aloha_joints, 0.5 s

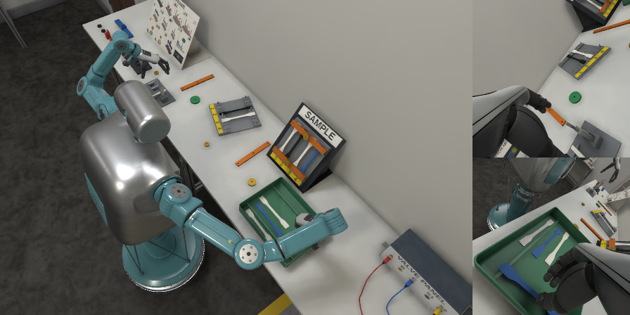R joints 79 75 -49 66 102 -109 -98, 436 -555 85, 1 -22 -98, -4 98 -22, 20, tips 15 29 125, 21 64 126, 4 64 125. L joints -7 68 62 124 94 -97 0, 369 439 172, 0 0 -100, -94 34 0, 96, tips 15 12 123, 21 -106 124, 4 -106 125. Torso joints 210. Base. Camera -36 -774 1281, 33 45 -83, 81 -59 0
[-0.124, 1.194, 1.075, 2.159, 1.639, -1.701, 0.003, 1.00, 0.015, 0.012, 0.123, 0.021, -0.106, 0.124, 0.004, -0.106, 0.125, 1.386, 1.313, -0.862, 1.155, 1.780, -1.903, -1.705, 0.21, 0.015, 0.029, 0.125, 0.021, 0.064, 0.126, 0.004, 0.064, 0.125, 0.210, 0.000, 0.000, 0.000]

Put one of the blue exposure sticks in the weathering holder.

[-0.124, 1.194, 1.075, 2.159, 1.639, -1.702, 0.003, 1.00, 0.015, 0.012, 0.123, 0.021, -0.106, 0.124, 0.004, -0.106, 0.125, 1.256, 1.328, -0.881, 1.176, 1.806, -1.767, -1.759, 0.21, 0.015, 0.029, 0.125, 0.021, 0.064, 0.126, 0.004, 0.064, 0.125, 0.210, 0.000, 0.000, 0.000]
